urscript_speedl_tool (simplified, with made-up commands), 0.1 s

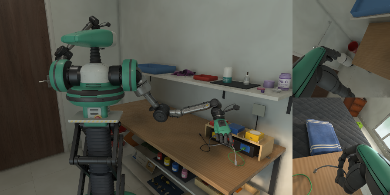R 416 499 888, 16 99 -3, -11 -1 -99, 0, tips 19 37 107, 22 50 108, 7 45 63, -10 43 56, -22 42 51. L -364 10 1590, 0 100 0, -2 0 -100, 96, tips 15 12 123, 21 -106 124, 4 -106 125, -13 -107 122, -28 -104 102. Base. Camera 636, 0 26 97, 100 1 0

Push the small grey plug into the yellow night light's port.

right: speedl(in_tool([0.000, 0.000, 0.000, 0.00, 0.00, 0.00]), a=5)
right: rq_move(254)
right: set_thumb([0.000, 0.000, 0.000])
right: set_index([0.000, 0.000, 0.000])
right: set_middle([0.000, 0.000, 0.000])
right: set_ring([0.000, 0.000, 0.000])
right: set_little([0.000, 0.000, 0.000])
left: speedl(in_tool([0.000, 0.000, 0.000, 0.00, 0.00, 0.00]), a=5)
left: rq_move(0)
left: set_thumb([0.000, 0.000, 0.000])
left: set_index([0.000, 0.000, 0.000])
left: set_middle([0.000, 0.000, 0.000])
left: set_ring([0.000, 0.000, 0.000])
left: set_little([0.000, 0.000, 0.000])
set_base([0.000, 0.000, 0.00])
